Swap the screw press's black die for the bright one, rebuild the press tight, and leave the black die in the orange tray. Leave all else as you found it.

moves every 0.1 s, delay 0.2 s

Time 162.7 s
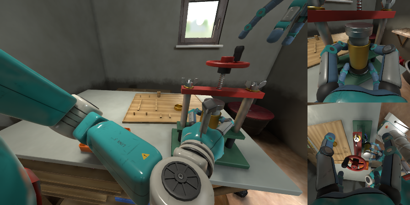C526 R565494319488598517417499444126t500427623i572500623m500572623r427500623e591450242 L536544311562511577559429463065t500537622i536500622m500458623r458500623e444536316 E539526

R493502502e496498501 L469496503500518501500i452498470m497555464r555498464
L463497509500517501500i452498470m497555464r555498464
L459498513500515500500i452498470m497555463r555498464
L457500515500512500500i452498470m497555463r555498464
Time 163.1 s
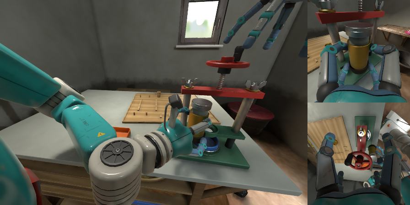C526 R561496322488598517417500444126t500427623i572500623m500572623r427500623e588450244 L525543312581513558548429448065t500537622i536500622m500458623r458500623e423523328 E539526

L456502516500509501500t500466484i452498470m497555464r555498464e453453507
L456503517500507501500i452498470m497555464r555498464
L456504517500507501500i452498470m497555463r555498464
L454506515500506501500i452498470m497555463r555498463
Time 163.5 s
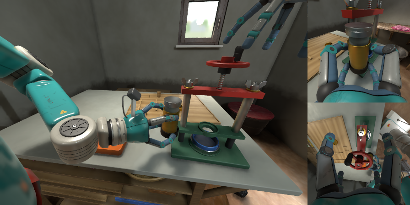C526 R561496322488598517417500444126t500427623i572500623m500572623r427500623e588450244 L506545318589515542540430441065t500537622i536500622m500458623r458500623e402503331 E539526

L455506512501505500500i452498470m497555463r555498463
L457507510501506500500i452498471m497555464r555498464
L457509510500506501500i452498471m497555464r555498464
L457509511499507501500i452498471m497555463r555498463
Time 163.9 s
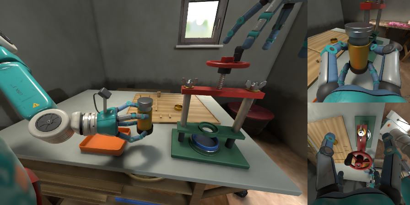C526 R561497322488598517417500444126t500427623i572500623m500572623r427500623e589450244 L487549325593516534535430437065t500537622i536500622m500458623r458500623e389488327 E539526

L458509512499507500500i452497471m497555463r555498463e493481496
L461509514500506500500i452497471m497555463r555498463
L469507513500505500500i453497471m496555463r555498463
L477504509500504501500i453497471m496555463r555498463
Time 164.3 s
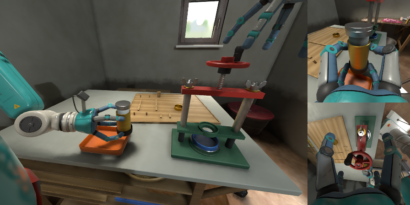C526 R561496322488598517417500444126t500427623i572500623m500572623r427500623e589450244 L468554330595518524530430435065t500537622i536500622m500458623r458500623e385479325 E539526

L487501505i453497471m496555463r555498463
L495499502i453497471m496555463r555498463
Li453497471m496555463r555498463
Lt500466485i453497472m496555463r555498463
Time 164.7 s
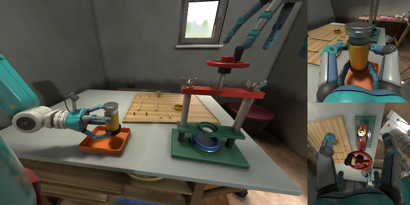C526 R561496322488598517417500444126t500427623i572500623m500572623r427500623e589450244 L460557334596520519527431433065t500537622i536500622m500458623r458500623e385478324 E539526

Li453497472m496555463r555498463
Li453497472m496555463r555497463
L500499499i453497472m496555463r555497463
L504504501500500501500i453497472m496555463r555497463
L508510502500500502500t500467485i453497472m496554463r555497463
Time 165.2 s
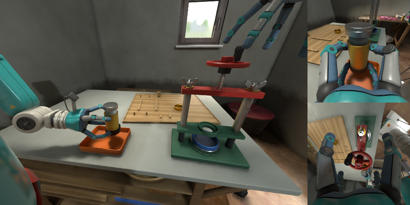C526 R561496322488598517417500444126t500427623i572500623m500572623r427500623e589450244 L460557334596520520528431434065t500537622i536500622m500458623r458500623e385478324 E539526

L507514501500500502500i453497472m496555463r555497462
L503516500i453497473m496555463r555497463
L500514499i453497473m496554463r555497463
L499510499i453497473m496554463r555497463
